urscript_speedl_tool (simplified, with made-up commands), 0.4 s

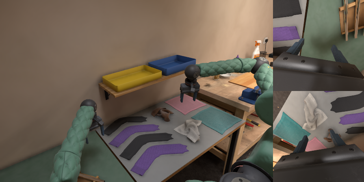R 303 583 1038, -2 99 16, -99 0 -12, 75. L -292 689 836, 0 100 0, -78 0 -62, 93. Camera 856, -3 43 90, 100 6 0

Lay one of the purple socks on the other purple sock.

right: speedl(in_tool([-0.014, 0.115, 0.163, 0.01, 0.15, 0.07]), a=5)
right: rq_move(104)
left: speedl(in_tool([-0.021, -0.049, 0.080, 0.00, 0.01, -0.17]), a=5)
left: rq_move(69)
